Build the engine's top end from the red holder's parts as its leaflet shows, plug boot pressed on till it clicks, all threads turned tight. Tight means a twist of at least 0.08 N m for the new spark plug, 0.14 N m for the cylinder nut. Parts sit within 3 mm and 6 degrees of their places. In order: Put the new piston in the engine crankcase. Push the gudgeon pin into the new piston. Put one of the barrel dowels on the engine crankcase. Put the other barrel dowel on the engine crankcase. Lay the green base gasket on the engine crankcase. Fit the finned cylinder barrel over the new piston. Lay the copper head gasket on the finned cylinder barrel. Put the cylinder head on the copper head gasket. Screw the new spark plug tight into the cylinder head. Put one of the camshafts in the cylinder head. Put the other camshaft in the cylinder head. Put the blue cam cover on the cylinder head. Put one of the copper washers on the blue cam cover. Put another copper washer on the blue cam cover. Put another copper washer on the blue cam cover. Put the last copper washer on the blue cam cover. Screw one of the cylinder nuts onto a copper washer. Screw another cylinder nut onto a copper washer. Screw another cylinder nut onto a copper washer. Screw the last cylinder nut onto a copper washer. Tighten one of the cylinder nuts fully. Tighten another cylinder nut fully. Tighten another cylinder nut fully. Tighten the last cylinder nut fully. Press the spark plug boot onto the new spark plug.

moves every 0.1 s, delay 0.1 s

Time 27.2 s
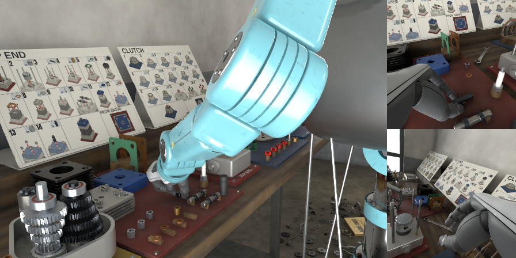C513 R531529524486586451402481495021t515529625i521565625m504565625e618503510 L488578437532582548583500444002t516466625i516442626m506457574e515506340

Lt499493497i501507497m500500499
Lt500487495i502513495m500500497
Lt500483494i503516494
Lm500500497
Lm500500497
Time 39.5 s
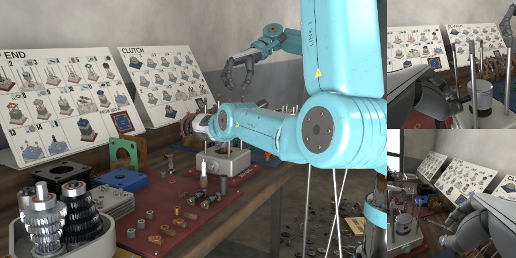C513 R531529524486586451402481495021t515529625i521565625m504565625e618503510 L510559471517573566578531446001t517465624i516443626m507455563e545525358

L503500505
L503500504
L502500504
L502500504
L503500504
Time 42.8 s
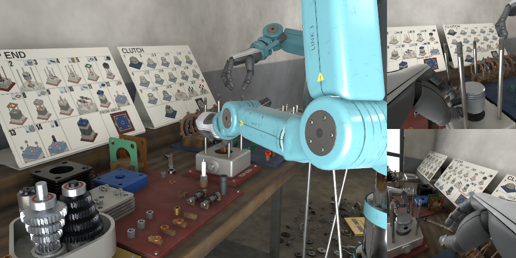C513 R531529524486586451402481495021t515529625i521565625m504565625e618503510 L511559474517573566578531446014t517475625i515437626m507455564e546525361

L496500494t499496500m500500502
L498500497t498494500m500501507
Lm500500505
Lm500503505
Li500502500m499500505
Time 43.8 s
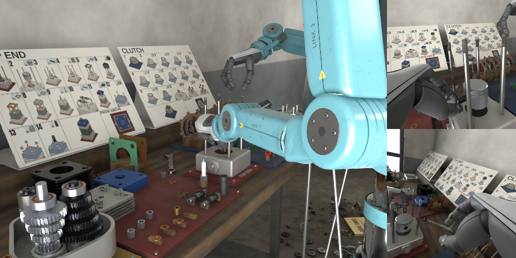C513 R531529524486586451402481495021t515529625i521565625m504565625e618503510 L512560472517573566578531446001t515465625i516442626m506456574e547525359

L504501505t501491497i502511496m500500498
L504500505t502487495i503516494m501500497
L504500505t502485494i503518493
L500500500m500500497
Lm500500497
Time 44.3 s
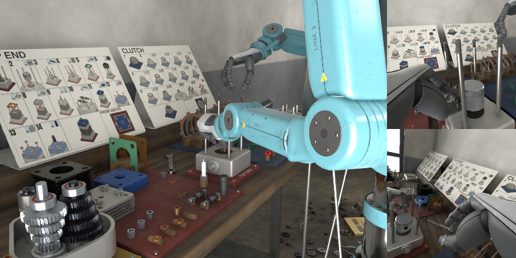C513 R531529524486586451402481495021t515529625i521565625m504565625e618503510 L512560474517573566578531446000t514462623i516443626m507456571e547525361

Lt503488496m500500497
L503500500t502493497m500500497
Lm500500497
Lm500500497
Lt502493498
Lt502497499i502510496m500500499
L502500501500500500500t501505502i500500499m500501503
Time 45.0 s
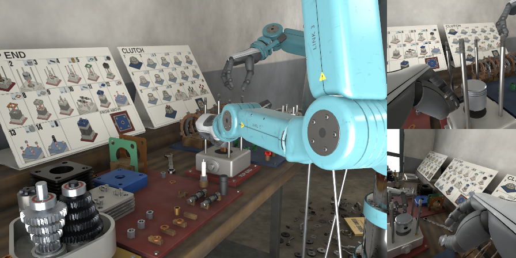C513 R531529524486586451402482495021t515529625i521565625m504565625e618503510 L512560473517573566578531446000t515456622i516446625m506456566e547525360

Lt500513502i499492500m500500508
Lt501514502i499490500m500500507
L500496496t501513502i499490501m500500505
L497490491t500505501i499495501
L496487488i500499500
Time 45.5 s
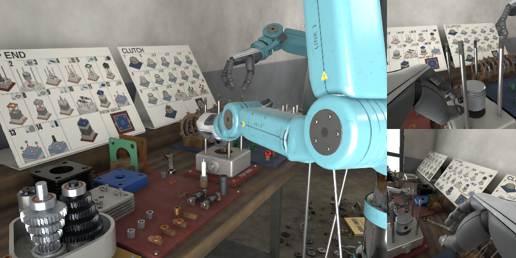C513 R531529524486586451402481495021t515529625i521565625m504565625e618503510 L512558472517573566578531446010t515471624i515435625m507457574e547525359

L497488489i500501500
L498493493
hold
hold
L500500500
L501500500
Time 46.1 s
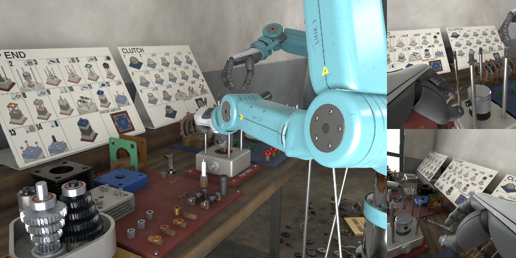C513 R531529524486586451402481495021t515529625i521565625m504565625e618503510 L511555469517573566578531446010t515471624i515436625m507457574e546523355

L503503506497498502500
L505508513494496504500
L505511514494496503500
L503512512
L501508507
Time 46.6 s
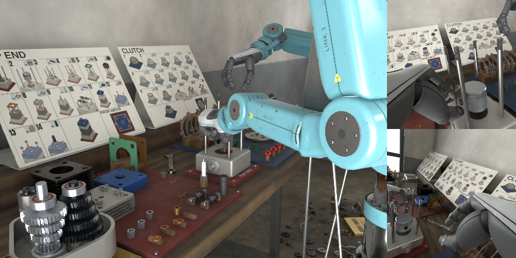C513 R531529524486586451402481495021t515529625i521565625m504565625e618503510 L512559474511578562580530448010t515471624i515436625m507457574e554526364

hold
hold
Lt500498500i500502500
Lt500495500i500505500
Lt500495500i500505500
Lt500495500i500506500
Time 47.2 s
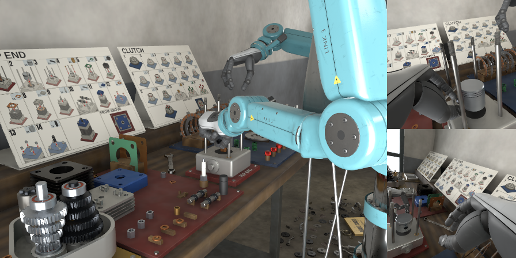C513 R531529524486586451402481495021t515529625i521565625m504565625e618503510 L512560474511578562580530448004t515467625i515440626m507457574e554526365

Lt500495500i501506500
Lt500495500i501506500
Lt500499500i500502500
Lt501495498i501506498
Lt501492497i501510496m500500497
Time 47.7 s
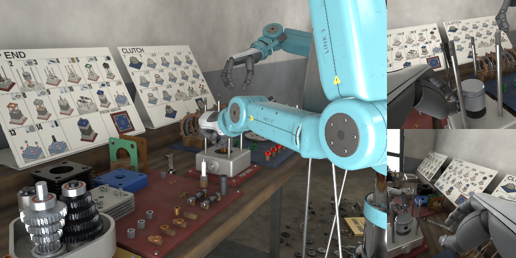C513 R531529524486586451402481495021t515529625i521565625m504565625e618503510 L512560474511578562580530448000t515464625i516444626m507457574e554526365

Lt501489496i502512495
Lm500500497
Lt502492497i502511496m500500497
Lt502491497i502512495m500500497
Lm500500497
Lt500502502i499497501m500500505
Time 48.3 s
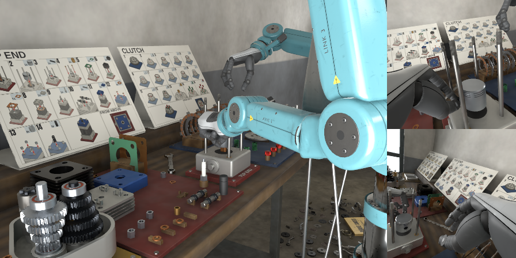C513 R531529524486586451402481495021t515529625i521565625m504565625e618503510 L512560474511578562580530448000t515458622i517447625m507456569e554526365

Lt500501502
L501500499t500500502
L498500497t501499500i501504499
L497500497t501492497i502511497m500500498
L498499499t502487494i503516494m500500497
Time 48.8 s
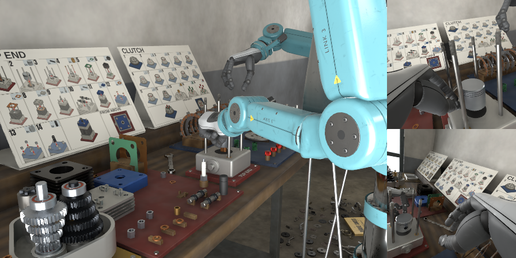C513 R531529524486586451402481495021t515529625i521565625m504565625e618503510 L512560473511578562580530448000t515458625i516446625m507457574e553526364

Lt502485494i503516494m500500497
Lm500500497
Lm500500497
Lt501489495i499513494
Lt500499498i498504497m500500501
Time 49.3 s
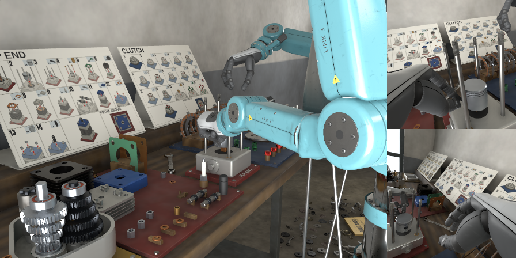C513 R531529524486586451402481495021t515529625i521565625m504565625e618503510 L511560473511578562580530448000t515457624i521449625m507456569e553526364

Lt499509500i497492500m500500505
Lt500512500i499486501
Lm500500504
Li498493501
hold
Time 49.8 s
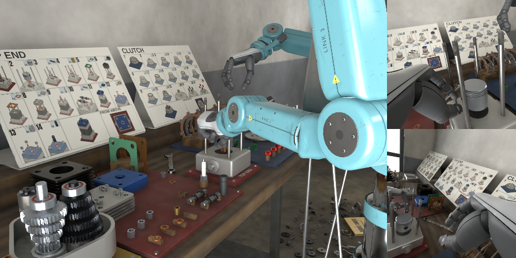C513 R531529524486586451402481495021t515529625i521565625m504565625e618503510 L511560473511578562580530448008t515469624i517436626m507457574e553526364

hold
Lt500500501
L499500499
L498500497
L496500494t500499500
L495500492
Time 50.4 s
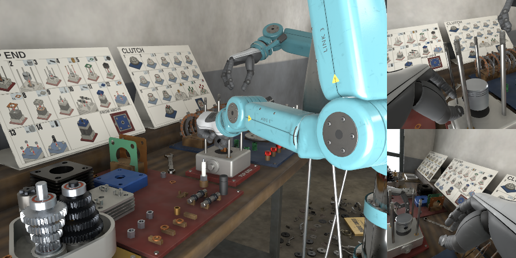C513 R531529524486586451402481495021t515529625i521565625m504565625e618503510 L511560472511578562580530448009t515470624i516436626m507457574e552526363

L495500492
L496500494
hold
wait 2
L501500500t500495500i500506500
L503501500
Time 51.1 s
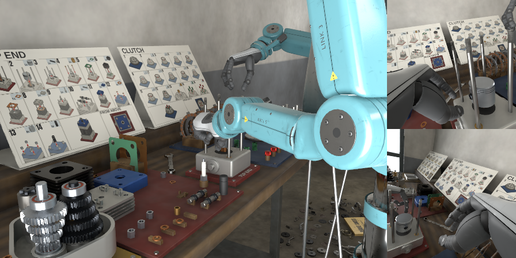C513 R531529524486586451402481495021t515529625i521565625m504565625e618503510 L509560470511578562580530448009t515470624i516436626m507457574e551525360

L504502501i500507500
L503501503t500496500i501507500
L503500505t500496500i501508499
L503500505t500496500
L503500504t500495500
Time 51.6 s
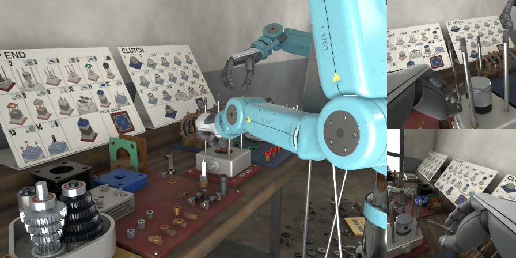C513 R531529524486586451402481495021t515529625i521565625m504565625e618503510 L511560471511578562580530448000t515463624i516447626m507457574e553525362

L503500504t500495500
L503500504t500499500
L503500504t500496498i501506498m500500498
L503500505t500496498m500500497
L503500505m500500497
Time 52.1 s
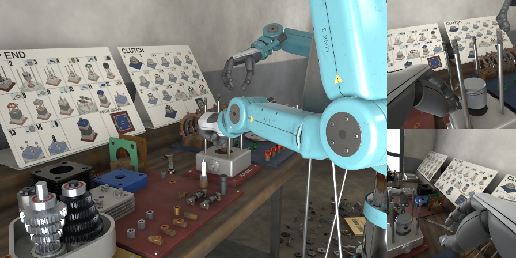C513 R531529524486586451402481495021t515529625i521565625m504565625e618503510 L512560473511578562580530448000t515460624i517449625m507457573e554526364

L503500504m500500497
L503500504m500500497
L502500503
Lm500500498
L500500501i501504499
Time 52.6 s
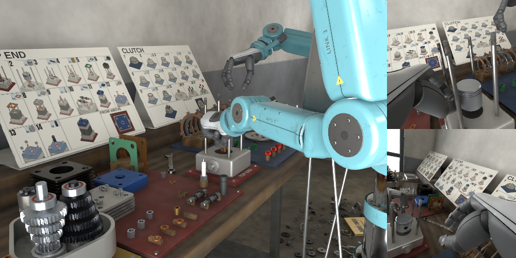C513 R531529524486586451402481495021t515529625i521565625m504565625e618503510 L514560475511578562580530448000t514460624i517449625m507457569e555526366

hold
hold
Lt501497499
L500500499t501498499i500502499
L498500497t501504500i499495501m500500503
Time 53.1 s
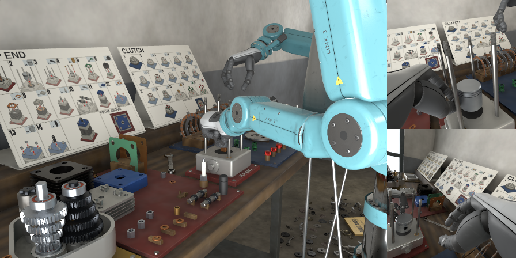C513 R531529524486586451402481495021t515529625i521565625m504565625e618503510 L513560475511578562580530448000t515461624i517449625m507457568e555526366

L496497491t500510500i498487501m500500505
L493491484t500511500i498485500m499500506
L486485483499501500500e479495480
L476480488498502499500e462497484
L464481493497502499500e450497490
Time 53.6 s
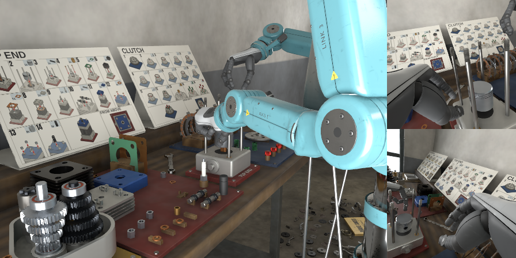C513 R531529524486586451402481495021t515529625i521565625m504565625e618503510 L507554469512579561579529446011t515472624i515435625m506456575e546525358

L456488495495503499500i500499500e442494495
L451492496495503499500
L449494496496503499500
L449494497496503498500
L450494497496503499500
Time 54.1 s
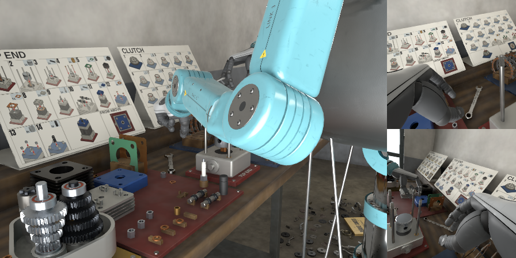C513 R531529524486586451402481495021t515529625i521565625m504565625e618503510 L481549466517583553577523440012t515472624i515434625m506456575e515518357

L450496496496503499500
L450500496495504499500
L451506497495504499500
L453515497496503499500t500499500
L456522496496502499500
